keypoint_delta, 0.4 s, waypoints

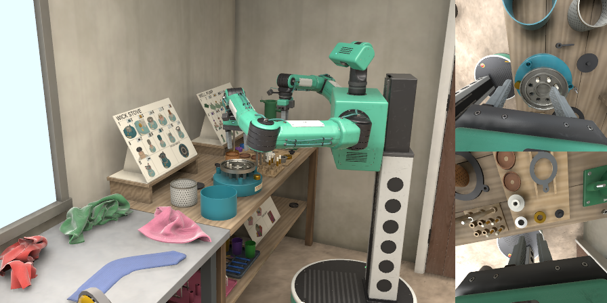R 288 582 2354, 1 100 -1, 45 1 89, 22. L 44 575 1901, 7 100 -5, -79 9 61, 76. Base. Camera 1570, 0 30 95, 100 0 0

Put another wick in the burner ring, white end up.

R500500499500499501500499501 L536513404524501504490498488 B500500500
